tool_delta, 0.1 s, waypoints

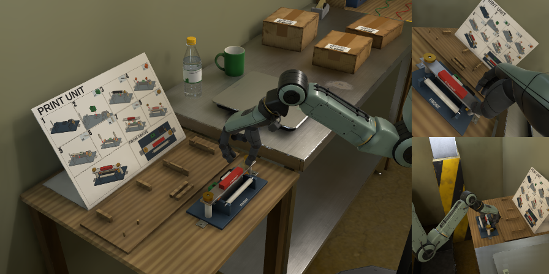R 81 767 1041, 0 100 0, -91 0 41, 32, tips 23 31 149, 31 82 150, 8 82 150, -13 48 80. Base. Camera 813, -1 56 83, 100 2 0

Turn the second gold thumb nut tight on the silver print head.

R500507500499499500492t497508498i500499500m500499500r500499499 B500500500
